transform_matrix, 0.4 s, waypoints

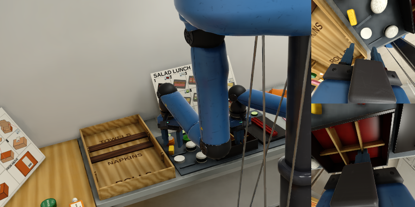R 345 -23 890, 0 0 -100, 1 -100 0, 4. L 370 259 960, 0 0 -100, -71 -70 0, 52. Base. Camera -873 639 1762, 87 -23 -43, -31 -94 -12
right matrix: 1.000 0.009 -0.002 0.345 0.009 -1.000 -0.001 -0.023 -0.002 0.001 -1.000 0.890; gripper: 0.004
left matrix: 0.703 -0.711 -0.003 0.370 -0.711 -0.703 0.000 0.259 -0.003 0.002 -1.000 0.960; gripper: 0.052
base: 0.000 0.000 0.000

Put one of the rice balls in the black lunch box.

right matrix: 1.000 0.010 -0.003 0.345 0.010 -1.000 0.000 -0.023 -0.003 0.000 -1.000 0.888; gripper: 0.019
